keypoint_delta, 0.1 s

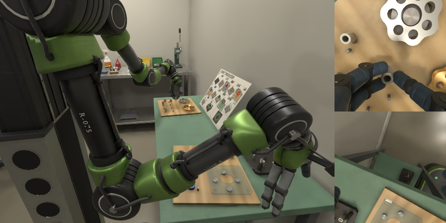R 279 343 308, 17 98 0, -84 15 -51, 126, tips 0 -75 146, 12 74 147, -12 74 147. L 54 441 1252, 0 100 0, 85 0 -53, 6, tips 0 11 145, 12 -11 147, -12 -12 146. Base. Camera 515, -1 41 91, 100 3 0

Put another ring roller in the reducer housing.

R500500500t500500500i500500500m500500500 L530494436492499503502499497t500495498i500505498m500505498 B500500500
